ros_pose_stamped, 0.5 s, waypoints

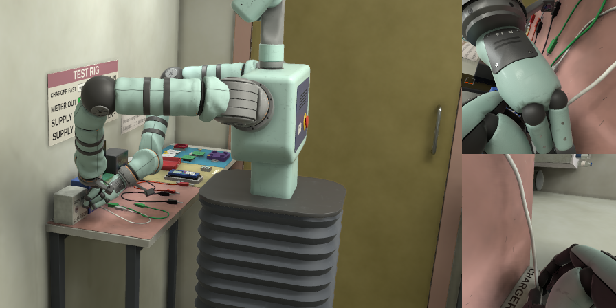R 477 82 38, 76 0 -65, 0 100 -1, 0, tips 16 30 90, 15 49 90, 5 36 63. L 490 79 38, 35 -1 -94, -5 100 -3, 6, tips 15 -25 91, 15 -50 92, 5 -38 52. Base. Camera -277 1605 651, 22 -94 -25, -97 -24 6
right_pose: {position: {x: 0.4769, y: 0.0819, z: 0.0383}, orientation: {x: 0.000, y: 0.907, z: -0.003, w: 0.420}}
right_gripper: {position: 0.0002}
right_thumb: {thumb_x: 0.0159, thumb_y: 0.0300, thumb_z: 0.0895}
right_index: {index_x: 0.0155, index_y: 0.0492, index_z: 0.0904}
right_middle: {middle_x: 0.0054, middle_y: 0.0364, middle_z: 0.0626}
left_pose: {position: {x: 0.4899, y: 0.0795, z: 0.0375}, orientation: {x: -0.028, y: 0.984, z: -0.009, w: 0.176}}
left_gripper: {position: 0.0062}
left_thumb: {thumb_x: 0.0149, thumb_y: -0.0251, thumb_z: 0.0909}
left_index: {index_x: 0.0149, index_y: -0.0502, index_z: 0.0921}
left_middle: {middle_x: 0.0054, middle_y: -0.0376, middle_z: 0.0525}
base: {forward: 0.0000, left: 0.0000, turn_left: 0.000}

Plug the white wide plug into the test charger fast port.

right_pose: {position: {x: 0.4871, y: 0.0797, z: 0.0371}, orientation: {x: 0.002, y: 0.907, z: -0.004, w: 0.422}}
right_gripper: {position: 0.0000}
right_thumb: {thumb_x: 0.0154, thumb_y: 0.0370, thumb_z: 0.0874}
right_index: {index_x: 0.0159, index_y: 0.0428, index_z: 0.0883}
right_middle: {middle_x: 0.0054, middle_y: 0.0365, middle_z: 0.0587}
left_pose: {position: {x: 0.4916, y: 0.0800, z: 0.0370}, orientation: {x: -0.030, y: 0.984, z: -0.009, w: 0.175}}
left_gripper: {position: 0.0000}
left_thumb: {thumb_x: 0.0181, thumb_y: -0.0391, thumb_z: 0.0846}
left_index: {index_x: 0.0176, index_y: -0.0368, index_z: 0.0837}
left_middle: {middle_x: 0.0054, middle_y: -0.0377, middle_z: 0.0524}
base: {forward: 0.0000, left: -0.0002, turn_left: 0.000}
